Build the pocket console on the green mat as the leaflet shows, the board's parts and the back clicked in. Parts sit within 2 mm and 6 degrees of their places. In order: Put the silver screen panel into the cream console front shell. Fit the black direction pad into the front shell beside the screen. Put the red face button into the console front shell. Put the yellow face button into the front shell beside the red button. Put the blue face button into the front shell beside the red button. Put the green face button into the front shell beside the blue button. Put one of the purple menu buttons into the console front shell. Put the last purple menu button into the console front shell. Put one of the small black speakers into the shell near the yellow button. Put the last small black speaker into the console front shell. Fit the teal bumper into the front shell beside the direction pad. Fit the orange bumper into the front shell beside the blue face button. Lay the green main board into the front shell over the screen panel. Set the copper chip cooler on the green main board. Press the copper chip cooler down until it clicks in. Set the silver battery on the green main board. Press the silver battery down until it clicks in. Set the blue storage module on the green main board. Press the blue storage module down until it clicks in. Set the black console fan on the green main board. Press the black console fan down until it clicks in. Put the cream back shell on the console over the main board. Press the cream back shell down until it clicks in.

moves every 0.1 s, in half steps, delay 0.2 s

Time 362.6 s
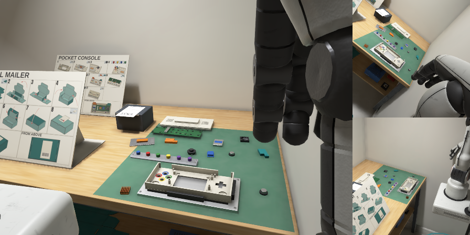C522 R515521275501600500522500598136t521485675i530648677m506649678r482650673l460647646e430418290

hold
Ri499500500m500498500
Ri497500500m500473498r500485502l500497502
Ri494500500m501437479r501441491l502469509
Ri493500499m502424446r502417458l509424494
Rm503447440r503432425l510415454
Rm502479459r502471436l506448436
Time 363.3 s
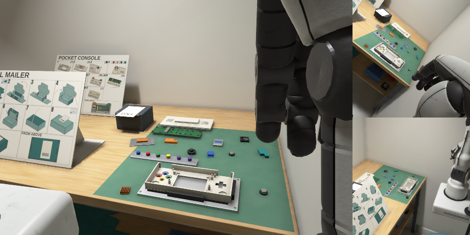C522 R515521275501600500522500598126t521485675i526648677m506615673r482624674l461637651e430418290

Rr501495468l501487452
R499500503m500499491l500501483
Ri500501500m500500493r501500497l501502492
R494506517t500506501i500496500
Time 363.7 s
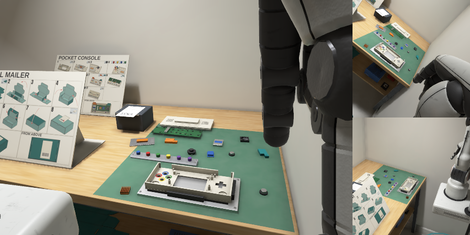C522 R515521275501600500522500598097t521484675i522643678m509562612r485557597l469554593e430418290

R487514544501498502500t500511501i500490500
R481524570501496502500t500514501i500488500
R475532589501496502500t500513500i500489500
R471536600501494502500t500513500i500488500
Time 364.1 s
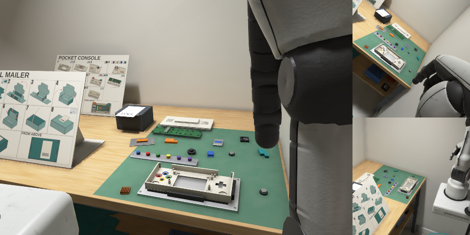C522 R513524281500600500521500598084t522493676i522635678m509562605r486557594l470556585e427418291

R470536604503494501500t500513500i500489500
R470536602503496501500t500513500i500489500
R470536602503496503500t500511500i500488494
R470536602505496502500t500509497i499488488
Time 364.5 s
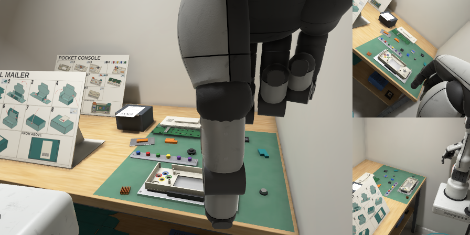C522 R507532303498600499517501599059t522510677i522620678m509562605r486557594l470556585e420418292

R470536602504496500500t500509492i501489481
R471536600504496500500t501510484i502490485
R471536600505496502500t500507486i502490491
R471536600505496502500t500504491i501490498
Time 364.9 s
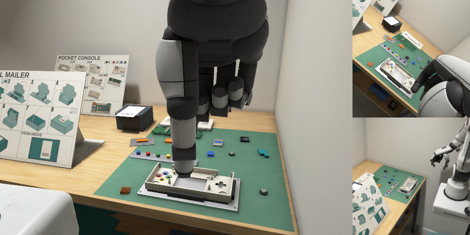C522 R501539323496600499514501599040t522522673i522604665m509562605r486557594l470556585e419418290

R472536602505494502500t501507493i501494500
R472536602t502511495i501495500
R472536602507496502500i501496500
R470536602507496502500t501507499
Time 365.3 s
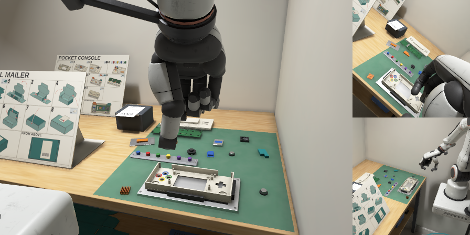C522 R495547345493600499510501600025t522531658i524593657m509562605r486557594l470556585e426418288

R472536602505496502500t501502500
R473534599505496502500t500502500
R472536602505496502500t500502500
R473536599505496502500t500500499i500497499
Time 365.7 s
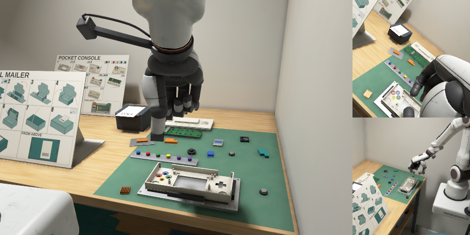C522 R487557370491600500506501600013t525542655i525589657m509562605r486557594l470556585e441419298

R472536602505496502500t501505498i501493497m500500497r499501497l500500497
R473536601507496502500t500502499i500498499m500501500r499500500l500500499
R473534601507496502500t500501501i499502501m500500501r500500501l500500501
R473534601505496502500
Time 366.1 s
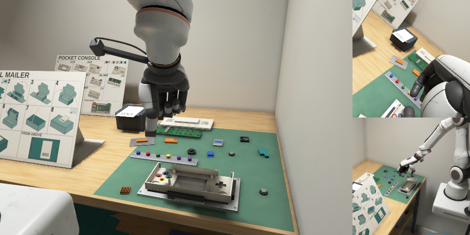C522 R481565392489599500502500600007t525545654i526585655m509562603r486557592l470556583e450423313

R472534602503496503500m500500501
R473534601505496502500
R474534603505496502500
R474536603505496502500
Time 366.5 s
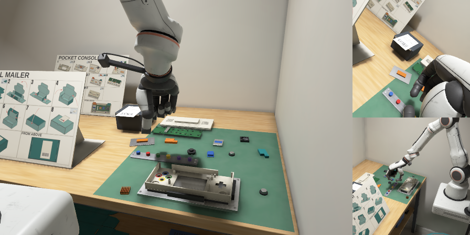C522 R475573411487599500498500600009t525545655i525588657m509562605r486557594l470556585e454429326

R473534601506496504500
R474530592
R478526584505498502500
R484518558
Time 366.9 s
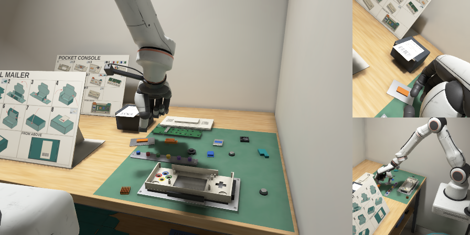C522 R468582436484599500494499600009t525545655i525588657m509562605r486557594l470556585e457442345

R494504524
hold
R502496499503500501500
hold
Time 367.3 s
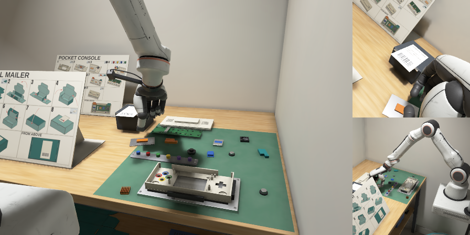C522 R465585446483599501493498600009t525545655i525588657m509562605r486557594l470556585e456446350

hold
hold
hold
hold
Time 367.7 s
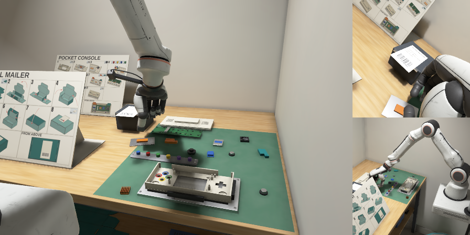C522 R465585446483598502493497600009t525545655i525588657m509562605r486557594l470556585e457447350

R501496497
hold
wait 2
R499510498
R497524499
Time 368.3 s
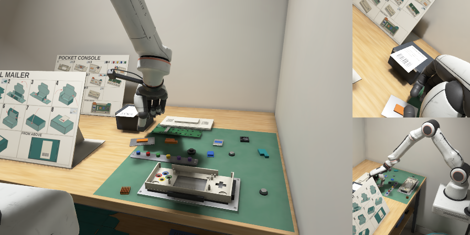C522 R466585446483598502493497600009t525545655i525588657m509562605r486557594l470556585e457446350

R497536499
R498542501
R498542501502500499500
R497538499
